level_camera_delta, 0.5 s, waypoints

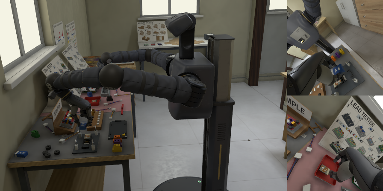R -343 562 1644, 0 100 0, -100 0 -1, 18, tips 15 24 124, 16 70 126, 7 44 74, -10 40 66, -21 39 60. L -287 537 1111, 0 100 0, -100 0 2, 11, tips 15 -29 124, 15 -65 125, 7 -45 63, -10 -43 56, -22 -42 51. Base. Camera 659, -1 35 94, 100 4 0

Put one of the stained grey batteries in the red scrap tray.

R500500500500501499499t500500500i500500500m500500500r500500500l500500500 L498568504501489500489t502486496i502513496m500500500r500501500l501501500 B500500501
